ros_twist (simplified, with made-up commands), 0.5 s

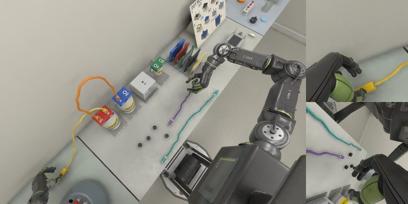R 396 -297 1001, 58 52 -63, -78 59 -23, 27, tips 15 25 124, 24 68 125, 6 68 125, -10 40 66, -22 39 59. L 643 497 878, 9 -21 -97, -99 -16 -6, 36, tips 15 -21 125, 23 -72 125, 6 -72 125, -10 -40 66, -21 -39 59. Base. Camera 316 78 1670, 24 -25 -94, -76 -65 -2

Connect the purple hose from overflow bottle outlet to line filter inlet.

right_twist: {linear: {x: 0.000, y: 0.000, z: 0.000}, angular: {x: 0.00, y: 0.00, z: 0.00}}
right_gripper: {position: 0.027}
right_thumb: {thumb_x: 0.000, thumb_y: 0.000, thumb_z: 0.000}
right_index: {index_x: 0.000, index_y: 0.000, index_z: 0.000}
right_middle: {middle_x: 0.000, middle_y: 0.000, middle_z: 0.000}
right_ring: {ring_x: 0.000, ring_y: 0.000, ring_z: 0.000}
right_little: {little_x: 0.000, little_y: 0.000, little_z: 0.000}
left_twist: {linear: {x: -0.046, y: -0.006, z: 0.038}, angular: {x: 0.00, y: 0.00, z: 0.00}}
left_gripper: {position: 0.026}
left_thumb: {thumb_x: 0.000, thumb_y: -0.013, thumb_z: -0.001}
left_index: {index_x: 0.000, index_y: 0.009, index_z: 0.000}
left_middle: {middle_x: 0.000, middle_y: 0.011, middle_z: -0.001}
left_ring: {ring_x: 0.000, ring_y: 0.000, ring_z: 0.000}
left_little: {little_x: 0.000, little_y: 0.000, little_z: 0.000}
cmd_vel: {linear: {x: 0.000, y: 0.000}, angular: {z: 0.000}}
